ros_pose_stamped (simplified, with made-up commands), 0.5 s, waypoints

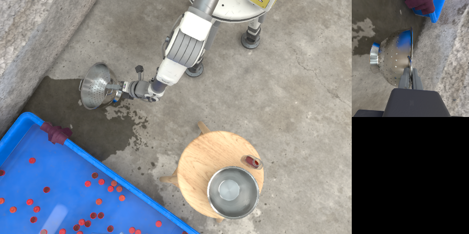R 517 -209 244, 28 -78 -56, 27 -50 82, 5. Camera 612 201 1438, -12 -9 -99, -57 82 -1
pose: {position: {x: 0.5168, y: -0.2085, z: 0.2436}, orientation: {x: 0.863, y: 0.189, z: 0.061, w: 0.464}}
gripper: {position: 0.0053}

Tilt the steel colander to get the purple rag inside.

pose: {position: {x: 0.5461, y: -0.2190, z: 0.2544}, orientation: {x: 0.809, y: 0.355, z: 0.110, w: 0.456}}
gripper: {position: 0.0000}
